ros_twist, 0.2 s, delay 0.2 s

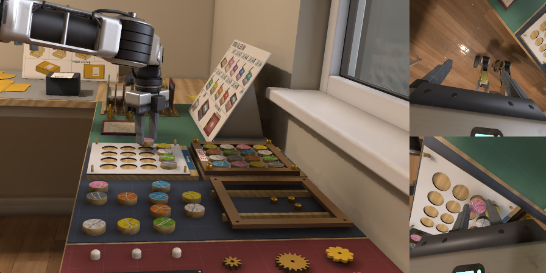R 522 -48 45, 0 0 -100, 96 28 0, 36. L 324 240 249, 0 0 -100, 0 -100 0, 110. Base. Camera -91 -1027 384, 61 74 -27, 78 -62 7

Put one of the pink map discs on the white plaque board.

right_twist: {linear: {x: 0.000, y: 0.000, z: -0.042}, angular: {x: 0.00, y: 0.00, z: 0.00}}
right_gripper: {position: 0.000}
left_twist: {linear: {x: 0.000, y: 0.000, z: 0.000}, angular: {x: 0.00, y: 0.00, z: 0.00}}
left_gripper: {position: 0.110}
cmd_vel: {linear: {x: 0.000, y: 0.000}, angular: {z: 0.00}}
